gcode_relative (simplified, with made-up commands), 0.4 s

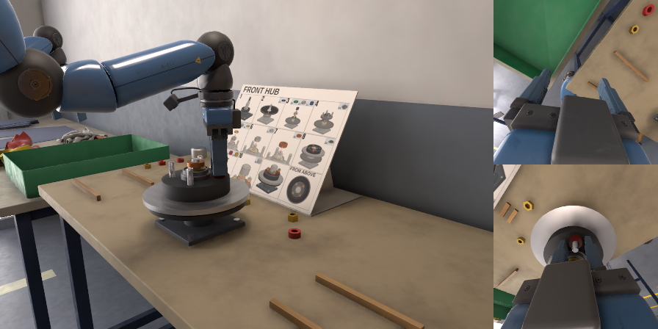R 561 -234 132, 0 0 -100, -50 -87 0, 35. L 462 396 185, 14 7 -99, 43 -90 0, 94. Base. Camera 118 -850 341, 62 74 -26, 76 -65 -2

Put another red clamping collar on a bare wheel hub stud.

T1 G91 G1 X24.8 Y-43.5 Z23.6 A-1.5 B-2.5 C8.0 S42.7
